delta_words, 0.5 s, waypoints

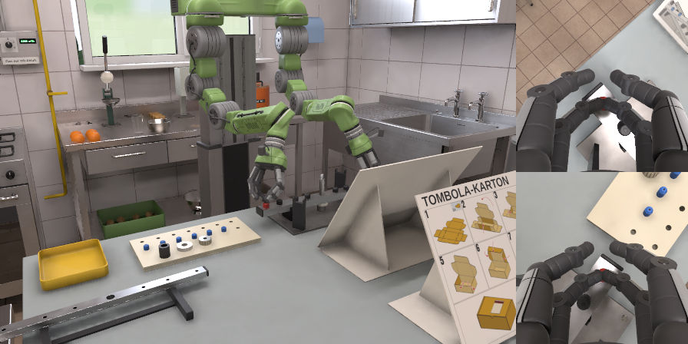R 12 457 1167, -21 86 -46, -90 1 43, 17, tips 18 -16 147, 18 16 147, -18 6 144, -18 -6 144. L 396 456 1369, 48 87 -14, -26 -1 -96, 16, tips 18 16 146, 18 -16 147, -18 -4 144, -18 8 145. Base. Camera 554, 0 31 95, 100 1 0

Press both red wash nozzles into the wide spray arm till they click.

R down 8 away 1 tipaway 0 close 1t500500500i500500500m500510503r500493502 L right 1 down 8 away 2 tipaway 1 open 1t500500500i500499500m500487503r500509502 B500500500
